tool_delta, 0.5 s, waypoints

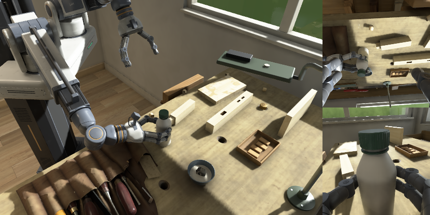R 7 598 610, 89 19 41, 41 0 -91, 46, tips 0 -31 145, 12 32 146, -12 32 146. L -74 419 802, 35 87 -35, 80 -8 60, 110, tips 0 64 146, 12 -63 147, -12 -63 147. Camera 680, 0 64 77, 100 0 0

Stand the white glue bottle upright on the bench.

R500500500501500500507t500496500i500504501m500504501 L499500500500500500501t500500500i500500500m500500500
